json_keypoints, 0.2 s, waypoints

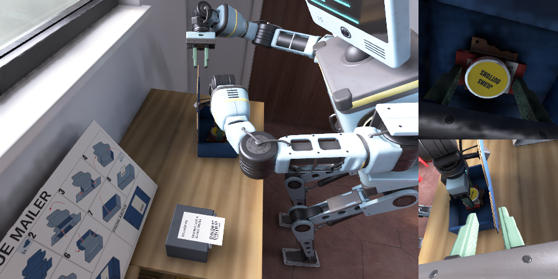R 617 -168 229, -11 76 -64, 99 13 -1, 30. L 520 -3 43, 1 0 -100, 11 -99 0, 73. Base. Camera 503 746 719, 5 -72 -70, -99 -11 4
{"right": {"points": [629.4, -259.2, 305.7, 591.9, -171.1, 229.1, 641.5, -164.6, 228.7]}, "left": {"points": [519.7, -2.1, 162.9, 525.3, -48.7, 43.1, 515.3, 43.6, 42.7]}, "base": [0.0, 0.0, 0.000]}

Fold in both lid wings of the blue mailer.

{"right": {"points": [628.4, -246.2, 293.7, 590.9, -158.1, 217.1, 640.5, -151.6, 216.7]}, "left": {"points": [519.3, -0.8, 195.4, 525.2, -47.6, 75.6, 514.9, 44.7, 75.1]}}
